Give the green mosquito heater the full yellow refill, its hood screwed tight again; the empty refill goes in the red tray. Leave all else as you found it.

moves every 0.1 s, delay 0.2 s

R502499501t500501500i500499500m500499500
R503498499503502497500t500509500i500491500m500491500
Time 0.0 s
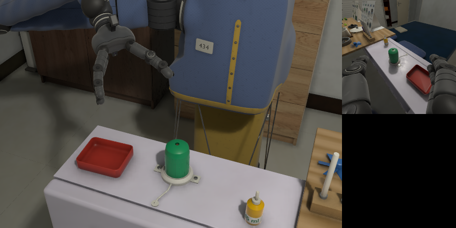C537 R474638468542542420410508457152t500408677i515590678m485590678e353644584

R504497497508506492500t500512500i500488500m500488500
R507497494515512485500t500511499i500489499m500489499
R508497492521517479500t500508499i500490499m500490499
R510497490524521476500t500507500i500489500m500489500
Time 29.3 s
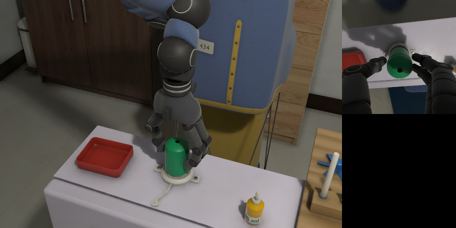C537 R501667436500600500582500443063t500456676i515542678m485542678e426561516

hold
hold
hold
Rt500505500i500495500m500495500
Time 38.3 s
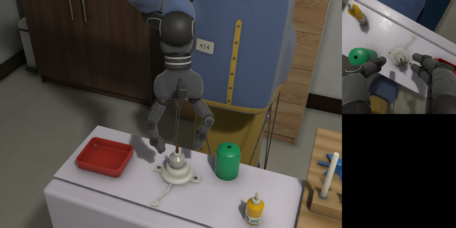C537 R502662438502594465400501495065t500455676i515543678m485543678e425544538

R501507501
hold
hold
hold
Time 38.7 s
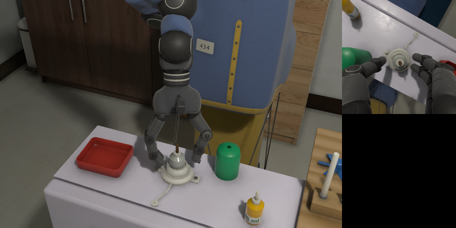C537 R502670437502594465400500495065t500455676i515543678m485543678e425546534

R502499500t500504500i500496500m500496500
Rt500505500i500495500m500495500
Ri500495500
Rt500505500i500495500m500495500
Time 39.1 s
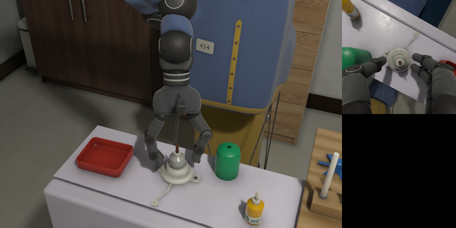C537 R502670437502594465400500495062t500457676i515542678m485542678e425546534

Rt500504500i500495500m500495500
Rt500504500i500495500m500495500
Rt500504500i500495500m500495500
Rt500504500i500495500m500495500
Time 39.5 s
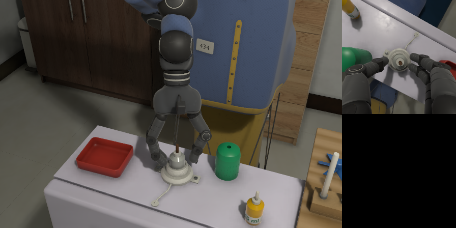C537 R502670437502594465400500495051t500462676i515536678m485536678e425546534

Rt500504500i500495500m500495500
Rt500504500i500495500m500495500
Rt500504500i500495500m500496500
Rt500504500i500495500m500496500
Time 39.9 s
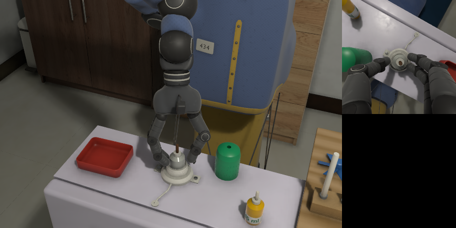C537 R502670437502594465400500495040t500467676i515530678m485530678e425546534

Rt500504500i500495500m500496500
Rt500504500i500495500m500496500
Rt500501500i500499500m500501500
Rt500503499i500497499m500497499
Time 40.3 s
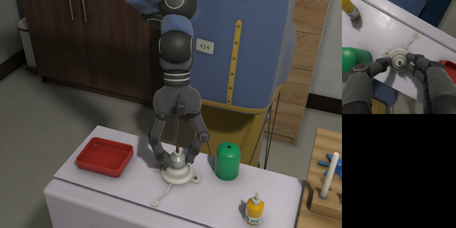C537 R502670437502594465400500495032t500471676i515525678m485527678e425546534

Rt500507498i500494498m500494498
Rt500511497i500491497m500491498
Rt500510497i500491497m500491497
Rt500510497i500489497m500490497
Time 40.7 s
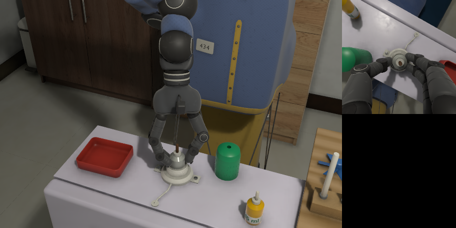C537 R502670437502594465400500495029t500473676i515524678m485526678e425546534

hold
hold
R502490500
R502479500
R500469501
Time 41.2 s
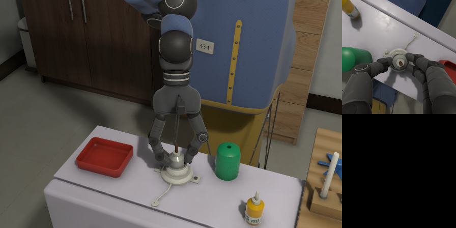C537 R502670437501594465400500495028t500474676i515524678m485525678e425546534

R495465503500501500500e497489520
R479471506500504500500e489492524
R463484511500507500500e479499526
R454494513500508500500e474504526
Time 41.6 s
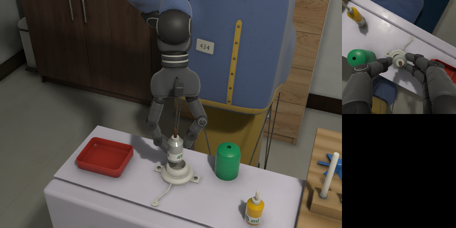C537 R500657438501594465400500496027t500474676i515524678m485524677e425542540

R452498513501509500500e474506525
R453498514501509501500e475506524
R454499514500509501500e473509522
R455501514500509501500e464521517
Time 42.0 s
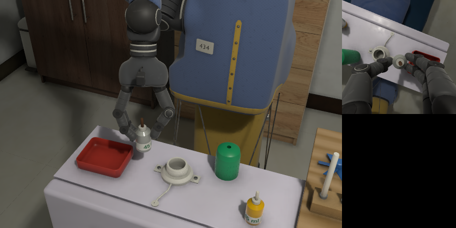C537 R479655443498594465400501509027t500474676i515524678m485524677e415543552

R457503512500508501500e466524514
R469509508500506501500e478517508
R485511505e489509502
R497508502500501501500
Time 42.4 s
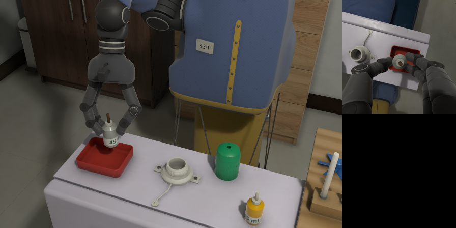C537 R459656448493594465402501521027t500474676i515524678m485524677e401550561

R501502501
hold
hold
R499508501
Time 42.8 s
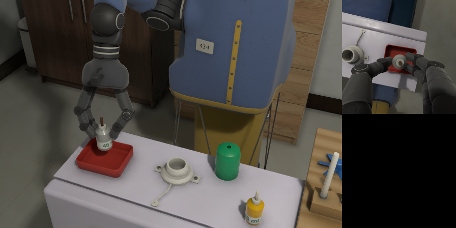C537 R457659449492594466402500522027t500474676i515524678m485524677e398552561

R498518501
R499523500
R501521501e496509491
R502517501
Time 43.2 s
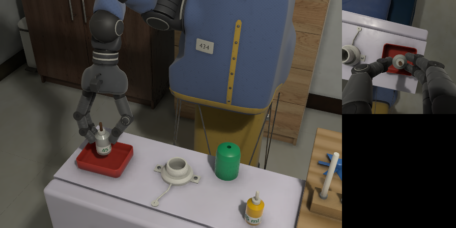C537 R456665449492594466402500522027t500474676i515524678m485524677e397554560

R502511501
R501504501
Rm500493499
hold
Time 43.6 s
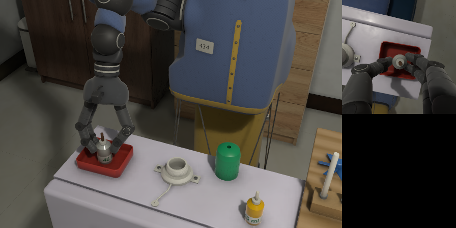C537 R456671449492594466402500522027t500474676i515524678m485524677e396557557

hold
Rt500505498i500495498m500496499
Rt500500499i500499500m500500499
Rt500499500i500502500m500502500
Rt500498500i500503500m500503500
Rt500497500i500504500m500504500
Rt500495500i500507500m500506500
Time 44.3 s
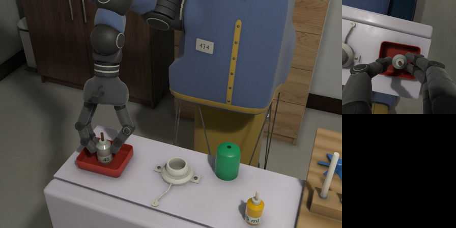C537 R456672449492594466402500522031t500472676i515525678m485525677e396557557

hold
Ri500504500
Ri500501500
Rt500499501
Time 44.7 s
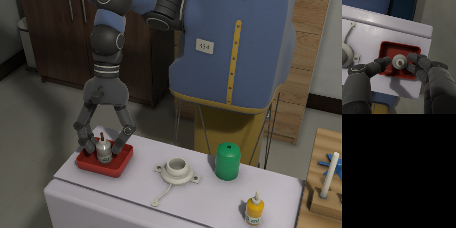C537 R456672449492594466402500522041t500467676i515532678m485531678e396557557

R501498500
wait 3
R502488502t500494500i500506500m500507501
R502476503
R503464503e505487515
R506458502m500502500e509484515
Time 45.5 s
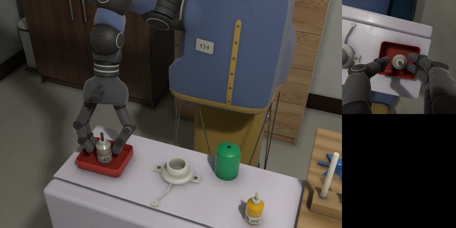C537 R456670449492594466402500522045t500465677i515533678m485533678e396556558

R518461495501498500500e515484504
R531471487501495500500
R541485480501494501500
R544495478500493500500
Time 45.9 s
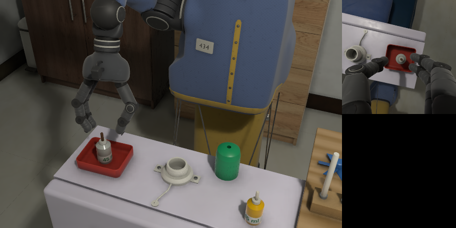C537 R459654449493594466402500521055t500460677i515538678m485538678e400549563

R545499477500493500500e524496470
R545499478500493500500e526495470
R546499478500493500500e526497470
R546499477499493499500e525500470
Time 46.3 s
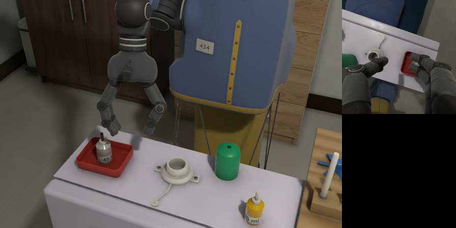C537 R477651440496594466401500511055t500460677i515538678m485538678e412545551

R546498477499493499500e525501471
R546499477499492499500e526502471
R546499477499492500500
R546498477499493500500
